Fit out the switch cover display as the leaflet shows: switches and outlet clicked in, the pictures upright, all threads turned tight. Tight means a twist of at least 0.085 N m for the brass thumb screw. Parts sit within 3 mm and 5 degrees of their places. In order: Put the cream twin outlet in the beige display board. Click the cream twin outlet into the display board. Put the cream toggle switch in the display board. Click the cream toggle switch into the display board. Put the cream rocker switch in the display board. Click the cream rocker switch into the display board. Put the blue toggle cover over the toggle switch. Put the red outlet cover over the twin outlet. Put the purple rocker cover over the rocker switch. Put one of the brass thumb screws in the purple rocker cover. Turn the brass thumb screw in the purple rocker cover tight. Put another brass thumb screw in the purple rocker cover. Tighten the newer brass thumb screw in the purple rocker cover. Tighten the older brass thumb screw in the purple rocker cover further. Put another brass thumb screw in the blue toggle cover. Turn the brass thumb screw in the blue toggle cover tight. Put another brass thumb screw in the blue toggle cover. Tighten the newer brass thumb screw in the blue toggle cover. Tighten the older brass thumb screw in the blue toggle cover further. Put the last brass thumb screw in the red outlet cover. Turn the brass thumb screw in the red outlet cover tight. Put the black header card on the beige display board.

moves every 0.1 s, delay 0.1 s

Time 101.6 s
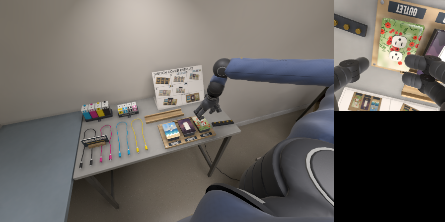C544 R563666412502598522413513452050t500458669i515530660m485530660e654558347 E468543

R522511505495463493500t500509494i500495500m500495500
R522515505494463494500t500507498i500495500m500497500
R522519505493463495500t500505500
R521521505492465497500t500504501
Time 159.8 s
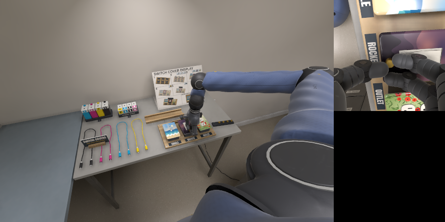C544 R538683392500600500489500599000t500487658i515513660m485504657e637574364 E468543

hold
hold
R499498499500501500500t500504498i500493497
R499498499500500500500t500502499i500497499
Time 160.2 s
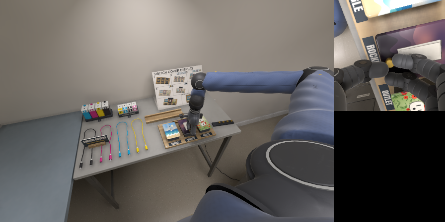C544 R538683392500600500499500600000t500487658i515513660m485504657e637574364 E468543

R499499500500489500500t500499500i500501500m500501500
R499499500500477500500t500498500i500502500m500502500
R499499501500465500500t500497500i500503500m500504500
R498499502501456500500t500496499i500504499m500505500
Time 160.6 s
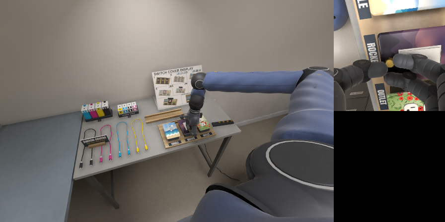C544 R537683393500600500483500599001t500485659i515514661m485504657e637574364 E468543

R498499501501453500500t500496500i500505500m500510502
R497499500500452500500t500497500i500504500m500509502e500497501
R497498500500452500500t500499500i500499500m500507502
R497498501501452499500i500498500m500504501
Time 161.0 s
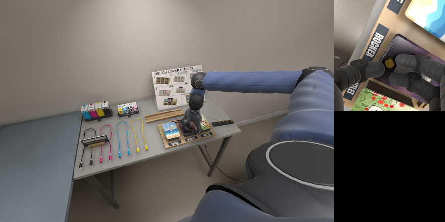C544 R537683393500600500425500566012t500481659i515519660m485513659e637574364 E468543

R497499500501452499500t500501500m500502501
R496498499500452500500
R496498498500452500500m500501501
R496499498501452500500e499499501
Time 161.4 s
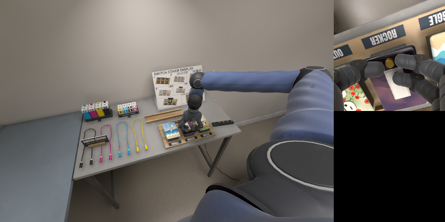C544 R536683394500600500400500500013t500481658i515517660m485516660e636575365 E468543

R496499498501453500500e498497502
R497498497500453500500
R498498496500452500500
R498499496501452500500
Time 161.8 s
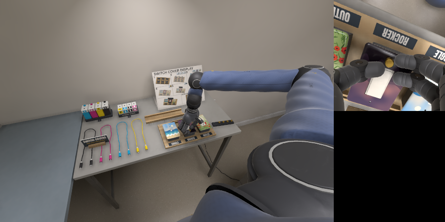C544 R534683394500600500425500434012t500482658i515517660m485516660e635574366 E468543

R498499495501452500500
R499499495501452499500
R499499495501452499500
R499499495500452500500e502496499
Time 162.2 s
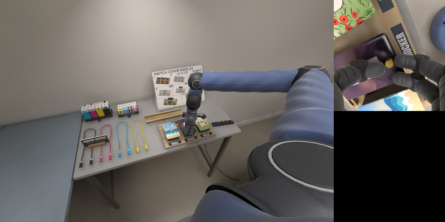C544 R534683392500600500487500401012t500482658i515517660m485517660e634575366 E468543

R500499496500452500500
R501498496500452500500t500499501
R502499496500453500500
R503499496501453500500
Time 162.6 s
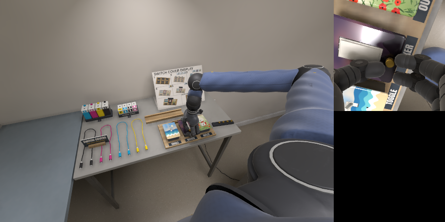C544 R534683391500600500556500417012t500482658i515517660m485517660e635574366 E468543

R503498497501452500500
R502498497500452500500
R502498498500452500500e503495498
R502499499501458500500
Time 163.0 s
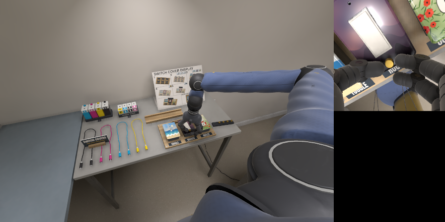C544 R535683390500600500597500474013t500481659i515517660m485517660e636574365 E468543

R502499499501467500500t500502500i500498500m500498500
R501498498500480500500t500505500i500495500m500495500
R500498499500492500500t500505500
Rt500505500i500495500m500495500
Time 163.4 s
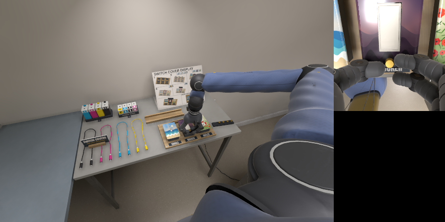C544 R536684390500600500597500524010t500483659i515515660m485515660e637572365 E468543

Rt500499500i500501500m500495500
Rm500495500
Rt500502498i500497498m500499499
Rt500505497i500494498m500499498
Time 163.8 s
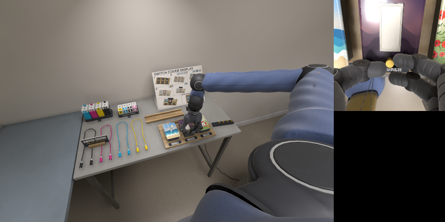C544 R536684390500600500597500525005t500484659i515515661m485509660e637572365 E468543

Rt500508496i500492497m500497497
R499498498500508500500
R498498498500520500500i500493497
R498498499500532500500t500507497
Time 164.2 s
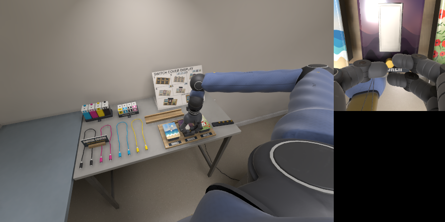C544 R536684390500600500597500524001t500486658i515513660m485507658e636573365 E468543

R497498499500541500500i500492497m500499500
R497498499500546500500m500499500
R497498500500548500500e500498501
R497498500500548500500
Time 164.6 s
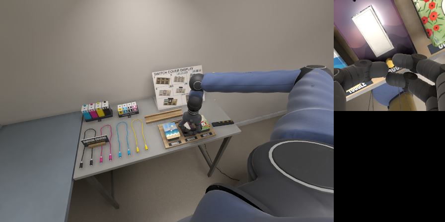C544 R535684390500600500593500464000t500487659i515513661m485505657e636574365 E468543

R498498501499548500500
R498499501499548500500
R499499501500548500500
R499498501500548500500
